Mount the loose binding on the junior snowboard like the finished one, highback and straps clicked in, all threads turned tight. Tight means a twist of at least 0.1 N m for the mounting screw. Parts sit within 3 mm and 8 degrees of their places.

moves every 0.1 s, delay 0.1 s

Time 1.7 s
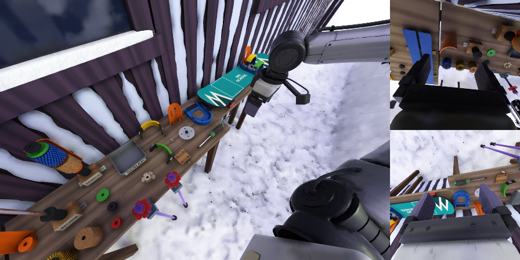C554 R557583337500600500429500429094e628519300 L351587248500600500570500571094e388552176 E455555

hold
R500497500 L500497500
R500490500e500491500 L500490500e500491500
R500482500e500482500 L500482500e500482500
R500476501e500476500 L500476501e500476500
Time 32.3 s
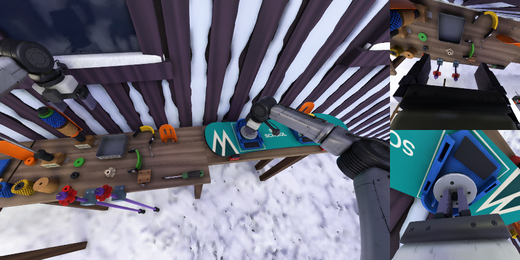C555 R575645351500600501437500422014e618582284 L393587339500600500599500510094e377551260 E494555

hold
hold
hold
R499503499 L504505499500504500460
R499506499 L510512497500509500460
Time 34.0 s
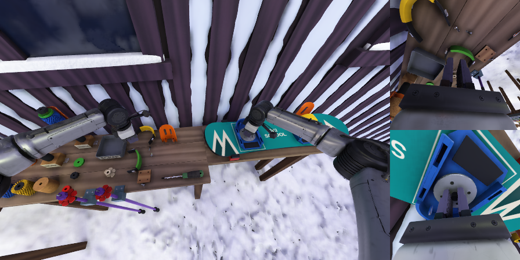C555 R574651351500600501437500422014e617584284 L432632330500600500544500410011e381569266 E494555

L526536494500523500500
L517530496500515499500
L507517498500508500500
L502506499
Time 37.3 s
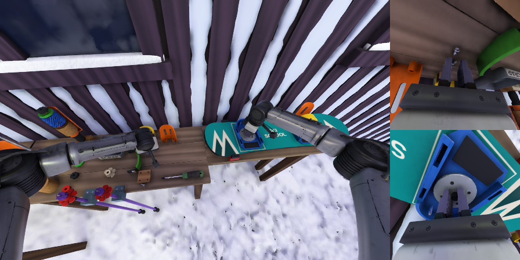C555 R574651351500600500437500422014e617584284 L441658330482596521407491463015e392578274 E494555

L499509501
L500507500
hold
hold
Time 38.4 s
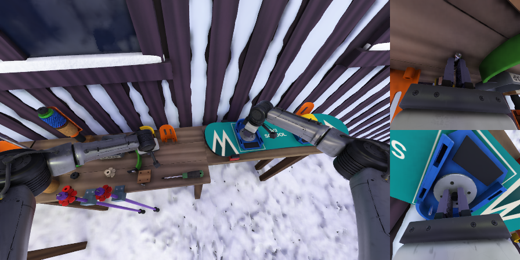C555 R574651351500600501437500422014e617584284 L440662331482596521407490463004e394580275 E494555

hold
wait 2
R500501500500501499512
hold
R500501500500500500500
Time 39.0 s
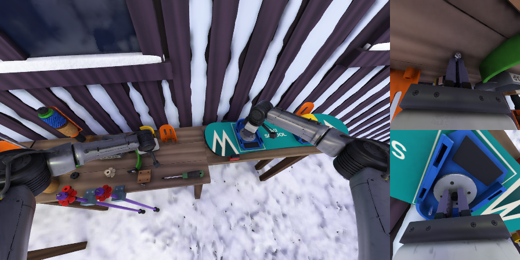C555 R574651351500600500437500423014e617584284 L440662331482596521407490463003e394580275 E494555

hold
hold
hold
R500496500 L500498500
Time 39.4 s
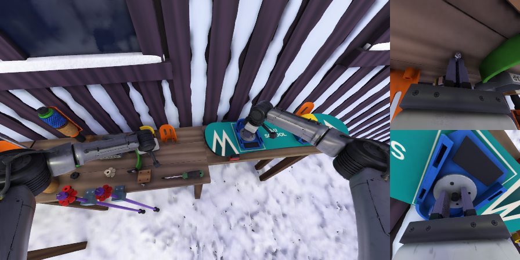C555 R574651351500600500437500422026e617584284 L440662331482596521407490463003e394580275 E494555

R500490500 L500495500
R500479500 L501490500
R500467500 L501484500
R500455500 L505477500499496497500
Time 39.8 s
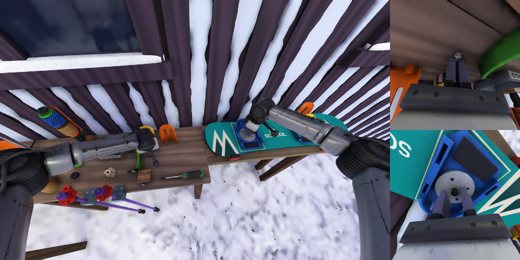C555 R574645351500600501437500422026e618582284 L441659331482596521407490463003e393579275 E494555

R499448499500501500500 L510471499499491492500
R496450497499506501500 L516467499498486487500
R489458492498513502500e502481500 L520464498498481484500
R480472486497522504500e502487499 L524462499498479482500
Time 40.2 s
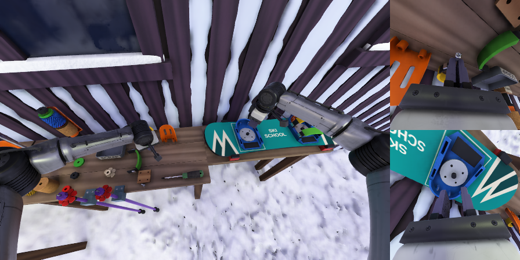C555 R573625350499600500433499426026e620575283 L445647331492598517413501450003e391574274 E494555

R472484480497532505500e502493499 L525462498498478480500
R467494476496539506500 L527466498497478480500e497493498
R463498473495542507500e501503499 L529471498495478481500
R462499473493543508500e501506499 L533478499494478481500
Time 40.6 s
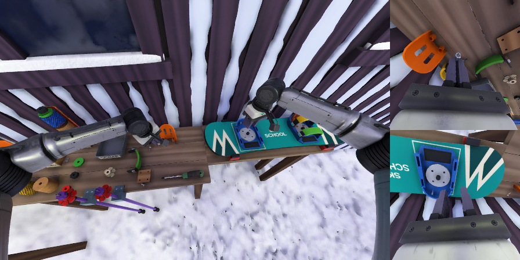C555 R561619341491600498407491465026e621571283 L456632330514598514437520425003e388572272 E494555

R462501473492544507500 L535488498492479481500
R461499472491544507500 L537492497491479481500
R461500473490544507500 L538496497490479481500e508510505
R462500475489543507500 L540498498489479482500
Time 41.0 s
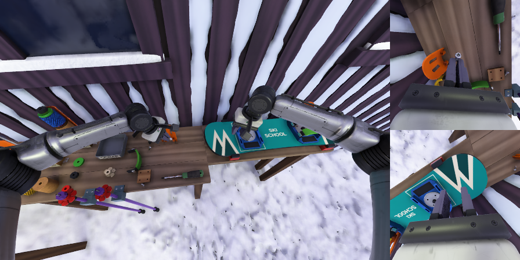C555 R545618330479598496405481527026e621572283 L471626329536593510469523408003e390573274 E494555

R461500478488543507500 L543499498488480482500
R460500486486543506500 L544500498487482483500
R459500497485543506500 L544501498487483484500
R457500509484541506500e474503517 L539506499489487487500e519515509
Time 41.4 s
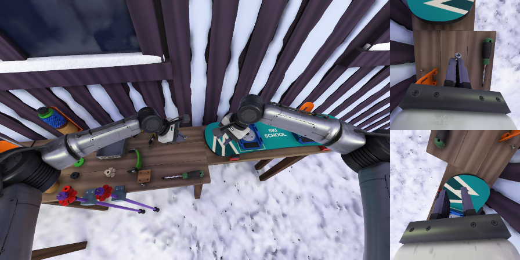C555 R529619323468595495441484579026e617575286 L489627328555583507500509400003e396580277 E494555

R457500517484540506500e470502518 L531512500493492492500
R464504517487531505500 L521515501497497496500
R475512510493518503500 L513513501
R488514503498507501500 L507509500
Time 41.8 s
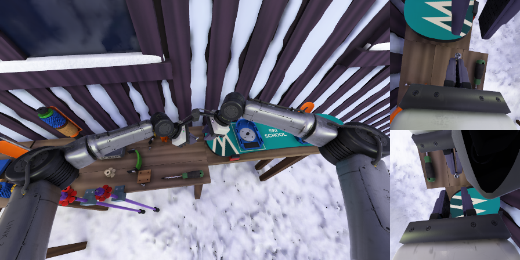C555 R513619328459591495487500599026e605577293 L500631328563577506511499401003e403585280 E494555

R496508500
hold
hold
R500500500
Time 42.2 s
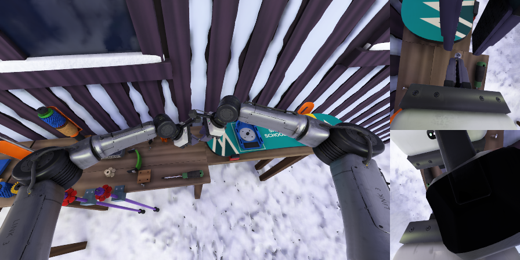C555 R511622329458591496490500599026e603579294 L502632328563577506510499401003e405587280 E494555

hold
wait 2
R498504500499500500496
R496508500
R495511500
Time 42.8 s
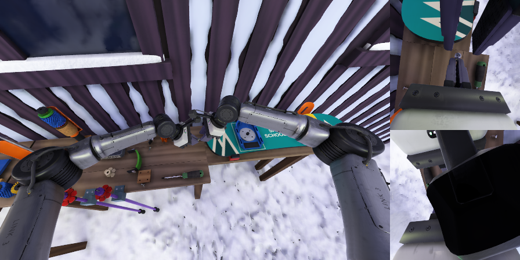C555 R511623329458591496490500599026e603579294 L502632328563577506510499401003e405587280 E494555

R495510501
R496509501
R497507500
R498504499
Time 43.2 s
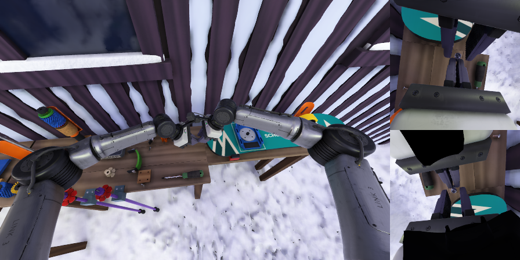C555 R509627329458591495490501599022e601581294 L502632328563577506510500401003e405587280 E494555

hold
R500500500
hold
R500500500500500500478
R500500500
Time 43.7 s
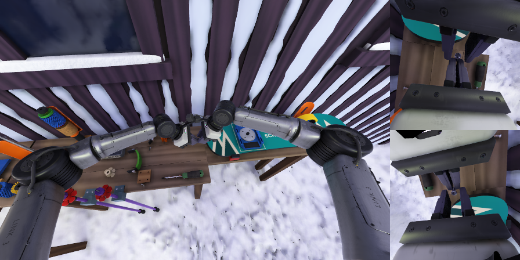C555 R508628329458591495490501599022e600582294 L502632328563577506510500401003e405587280 E494555

hold
hold
hold
hold
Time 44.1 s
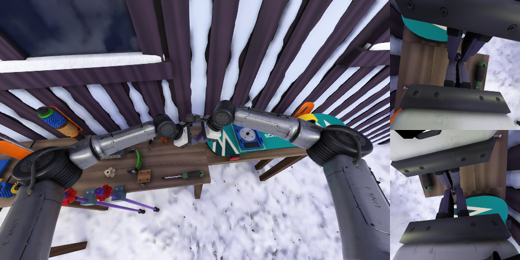C555 R508628329458591495490501599010e600582294 L502632328563577506510499401003e405587280 E494555

hold
hold
L500500500500499500513
hold
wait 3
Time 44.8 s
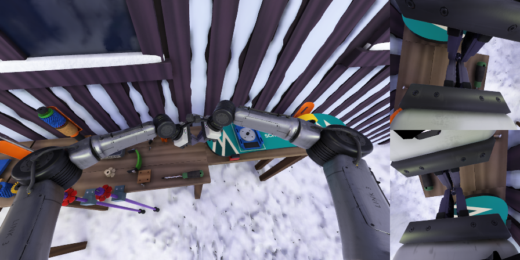C555 R508628329458591495490501599010e600582294 L502632328563577507511499401003e405587280 E494555

hold
hold
hold
R503497501500499500500 L499498500
R508493503501498499500 L496495500
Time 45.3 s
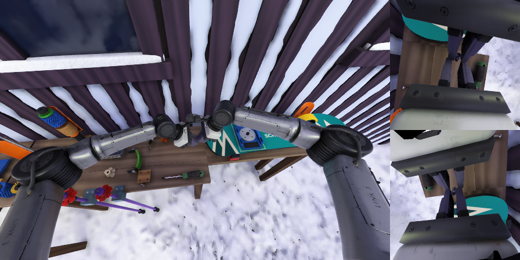C555 R508628329458591495490501599010e600582294 L502632328563577507511499401016e405587280 E494555

R521494508502494497500 L490491500500499501500
R536502515504487494500 L483488500499497502500
R547511521505482492500e512495495 L474492502496491504500
R550514524505479491500 L463501504492483508500
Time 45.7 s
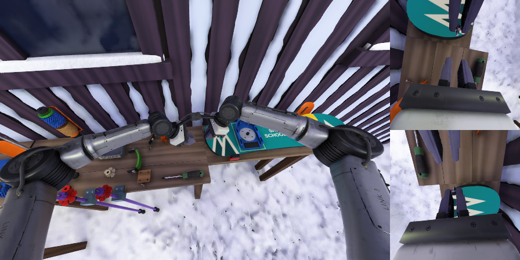C555 R519627333464593494477498597010e604580293 L496629328561579508515499401016e402584279 E494555

R551514524506479490500 L454509506490476511500e482481492
R551514524506479490500 L449513508489471514500
R551514524506479490500 L448515508488470514500
R551514525506479490500 L449515507487470514500
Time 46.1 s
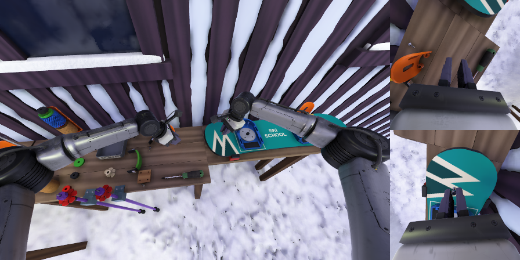C555 R540633343479597492449495586010e608579291 L477632331543589515549491413016e394577276 E494555

R552514525506479490500e506499496 L448515507487469514500
R551514525506479491500e506497496 L447514507488469515500
R546514523506481492500 L448515506488470515500
R538515519505484493500 L448515505487470514500
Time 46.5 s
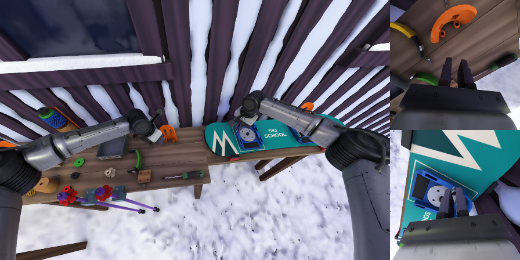C555 R561640353494600497425498566010e611579289 L456639334518598512583491445016e390574274 E494555

R525514512503489495500 L455515504489474512500e503497503
R512514506502495497500 L468517503492482509500
R503510502 L483514502496490505500
R500504500 L494507500499496502500
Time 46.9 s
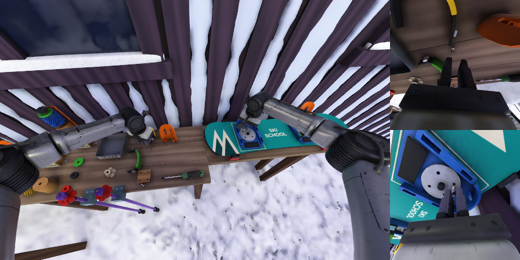C555 R570644358500600500417500556010e611581289 L440644335502600501596499473016e391572274 E494555

L499502500500499501500
hold
hold
L500500500
hold
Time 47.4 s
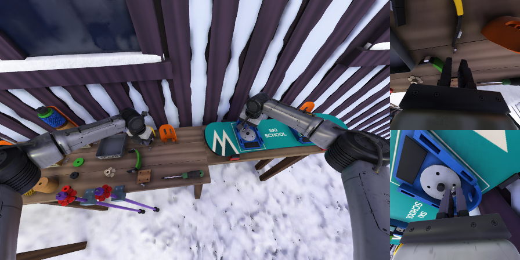C555 R570645358500600500417500556010e611581289 L439646336500600500597500477016e391573274 E494555

hold
R499502500499500501500 L500504498
R499504499 L499510495500499500500
R500505499499500501500 L498519491499498500500
R500505499 L498525488499497500500
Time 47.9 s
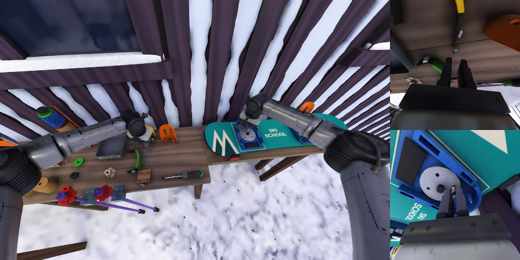C555 R570646358499600499417500556010e611582289 L438647335500600500597500477016e391574274 E494555

R500504500 L499529488500497500500
R500504500 L499528490500497500500
L499521494
L499514498
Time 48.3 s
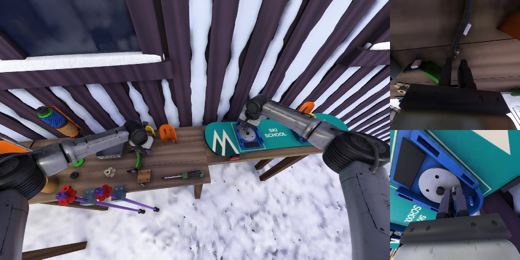C555 R570648357499600499417499556010e610583289 L438660330500600499598500482016e390580273 E494555

L500509500
L500507501
hold
hold
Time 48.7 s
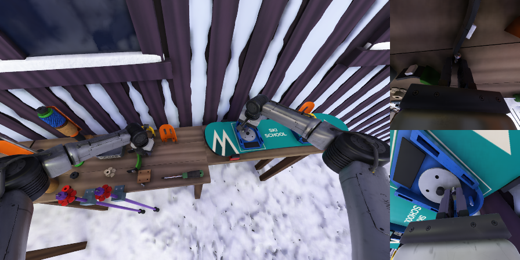C555 R570648357499600499417499556010e610583289 L438663330500600500598500482016e391583273 E494555

hold
L500501500500500500484
hold
hold
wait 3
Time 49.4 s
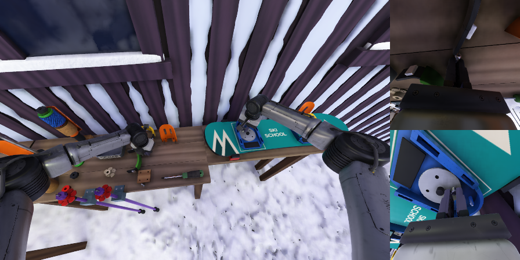C555 R570648357499600499417500556010e610583289 L438663330500600500598500482004e391583273 E494555

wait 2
R500501500
R500503500
R500505500
R500505500
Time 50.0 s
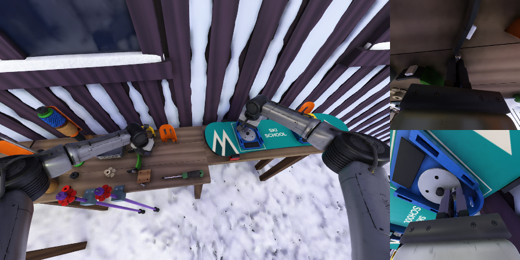C555 R570649357499600499417500556010e610583289 L438663330500600500598500482003e391583273 E494555

R499503501500497500500e498499500
R499502502500492500500e497498501
R497501502500489500500
R496501502500488501500
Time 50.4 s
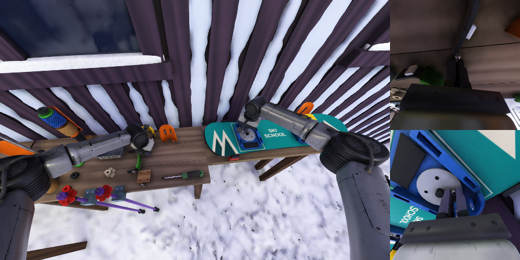C555 R570651357499600498413500550010e609584289 L437664330500600500598500482003e391583273 E494555

R496500501501488501500
R496500500501488501500
R497500499500487501500
R498500499500487501500
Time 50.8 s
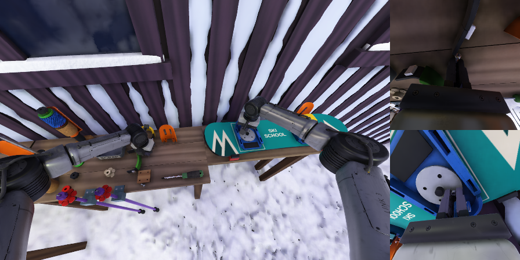C555 R570651357499600499407500537010e609584289 L438664330500600500598500482003e391583273 E494555

R499500499500487500500
R500500500500488500500
R500500502500488500500
R499500503500487500500
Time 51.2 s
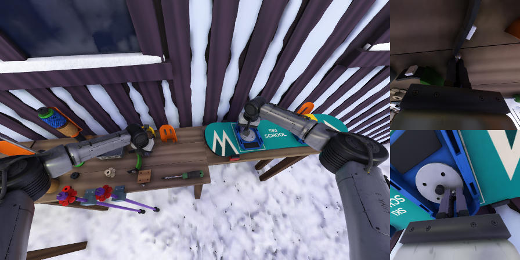C555 R569651357499600498402499518009e609584289 L438664330500600500598500482003e391583273 E494555

R499500503500497500500
R500500501501516500500e501497500
R501500500501531500500
R502500500501537500500
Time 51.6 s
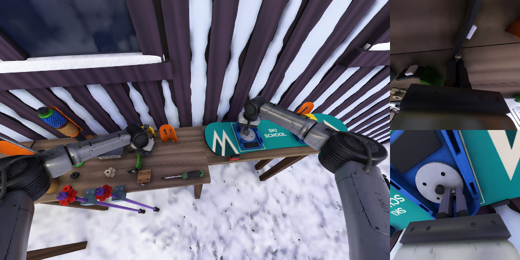C555 R569651358499600498403500525009e609584290 L437664330500600500598500482003e391583273 E494555

R501499500500530500500
R500496500500516500500
R499495501
R499495501
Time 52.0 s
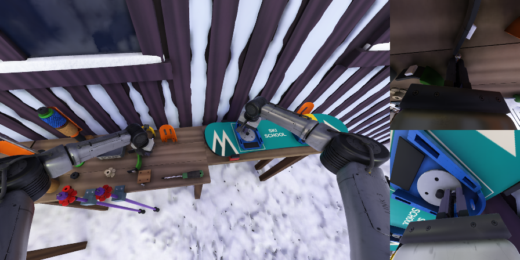C555 R570651357499600499417500556009e610584289 L438664330500600500598500482003e391583273 E494555

hold
hold
R499495501500500501510
R499495501500500501508
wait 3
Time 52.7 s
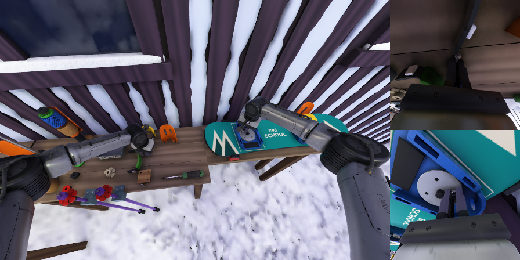C555 R570651357499600499417500556009e610584289 L438664330500600500598500482003e391583273 E494555

hold
R501498498 L500498499
R501492499 L500494499
R500480500 L502487500501501499500
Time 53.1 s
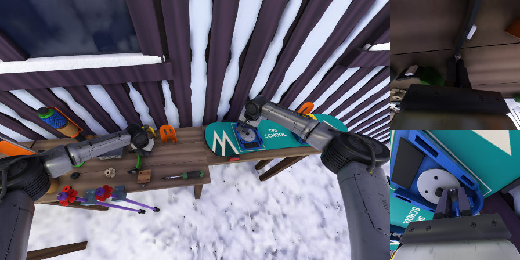C555 R570649357498600499417499556017e610584289 L437664330500600500598500482003e391583273 E494555

R500467500e505482500 L505480501502503498500
R499455500e506475500 L514476502505508495500
R499449500500499500500 L526476501509515490500e493491496
R494452497500497501500 L537479500512521487500e494494496
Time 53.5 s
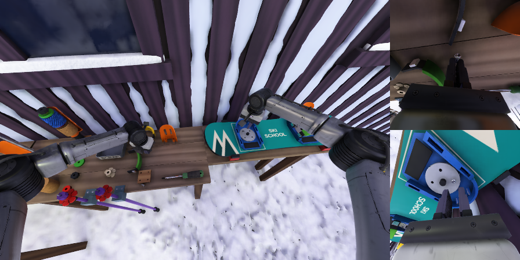C555 R570637357498600499417499556017e612577289 L440657330503600503597498477003e389580272 E494555

R485459493501495503500 L542479500514524485500e495498496
R473473488501491506500 L544480500514526484500e497505497
R462484483501487508500 L544479499515526483500e497505497
R453492479501484510500 L544479499515526483500
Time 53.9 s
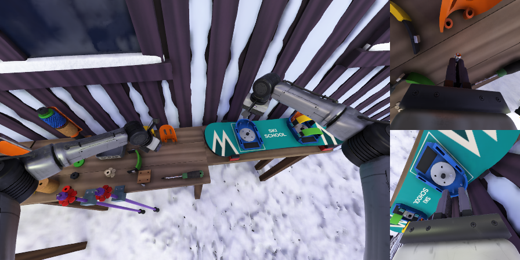C555 R564620355494600500413495550017e614569288 L457648330526595516582486445003e387579270 E494555

R448497477502483511500 L544479498515525484500
R446499477502482512500 L545478498515525484500
R446500476502482511500 L545478498515526484500
R446500476502482511500 L544478498515526484500
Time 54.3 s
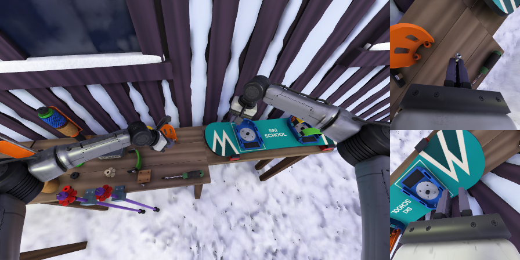C555 R546617347481598500406482530017e612572289 L473640329551584520557485419003e388583270 E494555

R447499477503482512500 L543479497514525484500
R448500477503483511500e484508508 L541485497512521486500e519522507
R449501477504485511500e482507508 L538496499509516490500e522520509
R458506482504489508500 L531505500506509494500e521517508
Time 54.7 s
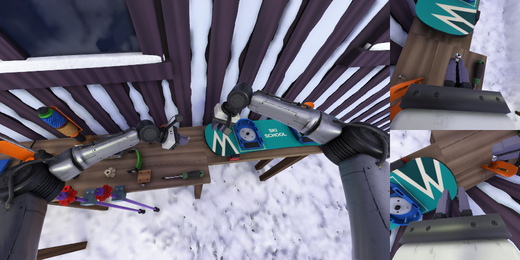C555 R521617336465593496406465502017e606576293 L493631328576564511519495402003e394592273 E494555

R473513490502494505500 L522509501e516511506
R487513496 L512507501
L505504501500500500500
R499501501
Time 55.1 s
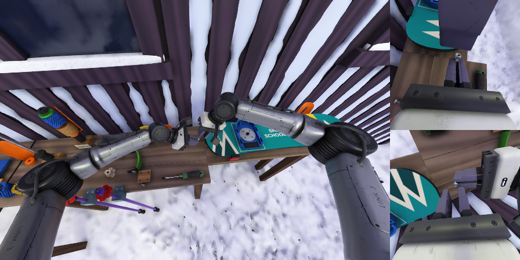C555 R508622331458591495410458491017e600580295 L503633328580559508510500401003e401597275 E494555

hold
R500500500
hold
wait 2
R498504500500500499505
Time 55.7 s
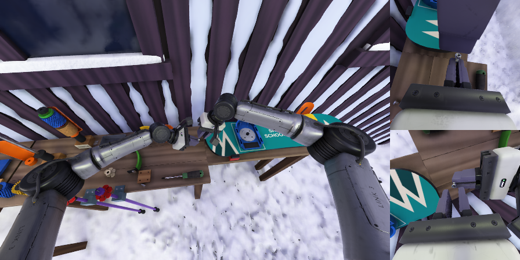C555 R508622331458590495410457491017e600580295 L503634328580559508510500401003e401597275 E494555

R496508500
R495511500
R496511500
R497510500501500499500
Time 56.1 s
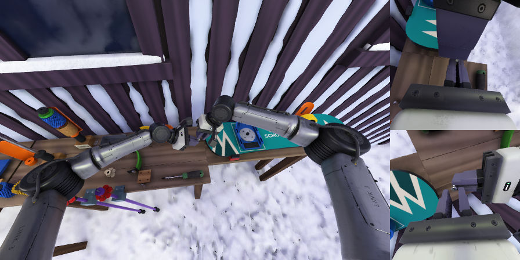C555 R507625331458591495410458491017e599581295 L503634328580559508510500401003e401597275 E494555

R497507500
hold
R499501500
hold
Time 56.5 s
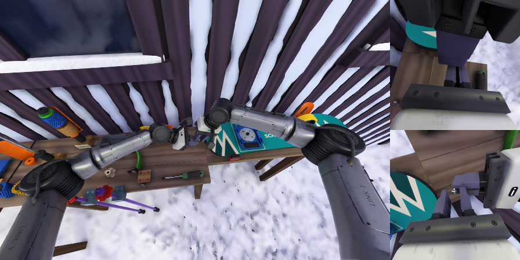C555 R506628331459591496409459490022e597582296 L503634328580559508510500401003e401597275 E494555

hold
R500500500500500500478
hold
hold
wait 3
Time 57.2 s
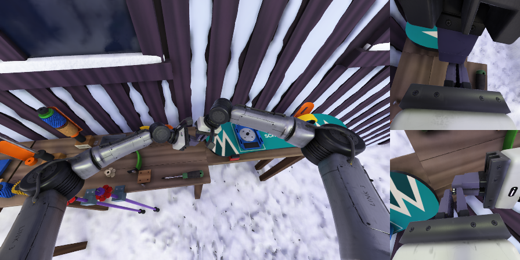C555 R506628331459591496409459490011e597582296 L503634328580559508510500401003e401597275 E494555

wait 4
L500500500500500500524
hold
hold
hold
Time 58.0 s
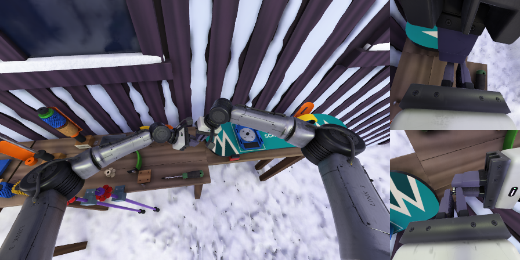C555 R506628331459591496409459490010e597582296 L503634328580559508510500401014e401597276 E494555

hold
hold
R504497501 L498499500
R511493503500499499500 L495497499
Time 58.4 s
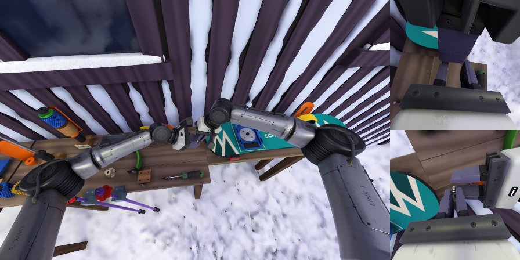C555 R506628331459591496409459490010e597582296 L503634328580559508510500401027e401597276 E494555

R525495509500499497500 L490492500500500501500
R542503516501499494500 L484487501500500502500
R553511521501498491500 L479481505500500507500
R557515523501498490500e519496491 L475477512499501514500
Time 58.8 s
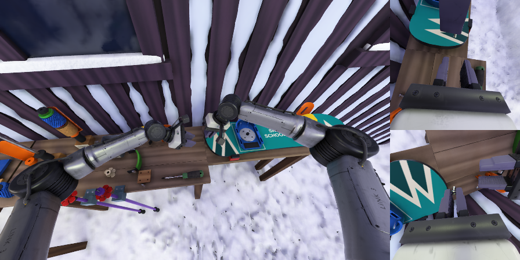C555 R516627335463593496408463489010e602581294 L499631328580560508510500401027e398595274 E494555

R558515524502498490500e518496491 L471476519499501520500
R558514524502498490500e516495492 L469480524498501523500
R558514523502498490500 L468487525498501525500e513460513
R559515522502498489500 L466496526498502526500
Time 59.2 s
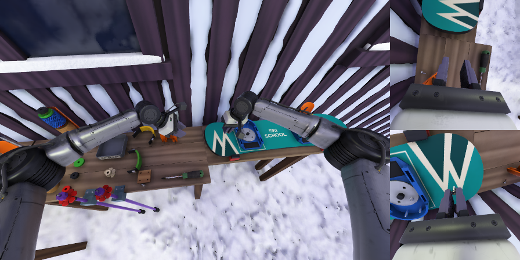C555 R542633345478598497404478485010e610579290 L486621336559581506509501400027e398580278 E494555

R558514523502498489500 L465500527498502526500
R557514523501498490500 L465505527498501526500
R554514521501498491500 L468512524498501526500
R548516519502499492500 L474526519498502526500
